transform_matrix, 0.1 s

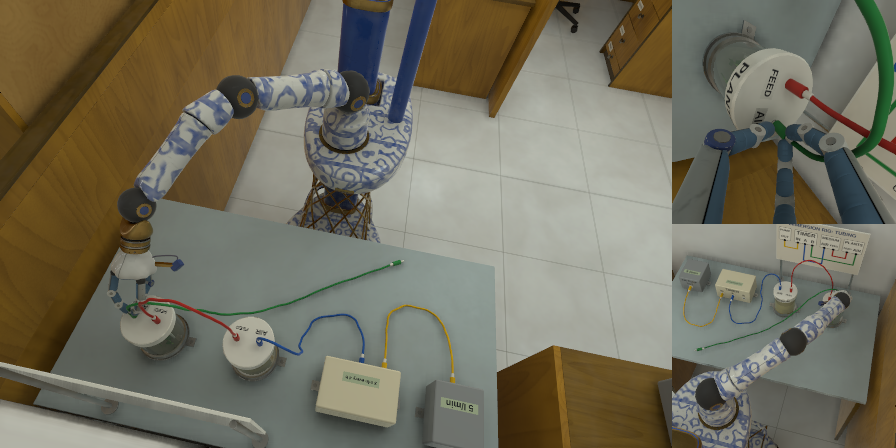R 722 -380 186, 65 -3 -76, 75 -15 64, 13, tips 0 -21 146, 10 5 147, -9 7 146. Base. Camera 951 82 1102, -52 -4 -85, -19 98 7
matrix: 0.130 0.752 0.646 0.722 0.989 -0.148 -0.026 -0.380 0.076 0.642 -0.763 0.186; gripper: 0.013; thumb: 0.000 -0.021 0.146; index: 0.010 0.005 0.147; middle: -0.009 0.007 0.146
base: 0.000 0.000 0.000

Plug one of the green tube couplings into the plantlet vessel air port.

matrix: 0.128 0.772 0.622 0.723 0.989 -0.146 -0.022 -0.381 0.074 0.618 -0.782 0.179; gripper: 0.000; index: -0.001 0.002 0.142; middle: 0.001 0.002 0.141
